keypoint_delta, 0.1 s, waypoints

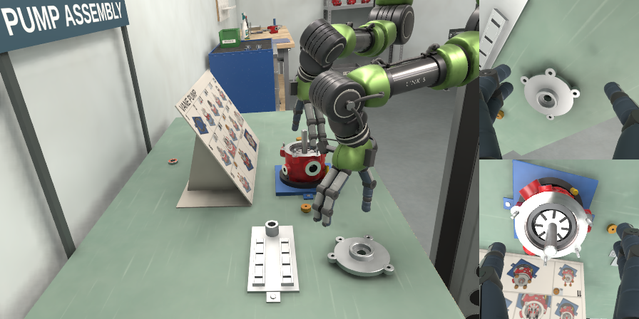R 139 329 850, -6 100 -6, 22 -4 -97, 126, tips 0 -75 146, 12 74 147, -12 74 147. L 175 402 600, -15 98 -16, 82 21 53, 112, tips 0 65 145, 12 -64 146, -12 -64 147. Base. Camera 1319, -4 41 91, 100 9 0

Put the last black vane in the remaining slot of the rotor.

R500500501499502498501500498t500500500i500500500m500500500 L495500481488497533537507475t500499500i500500500m500500500 B500500501
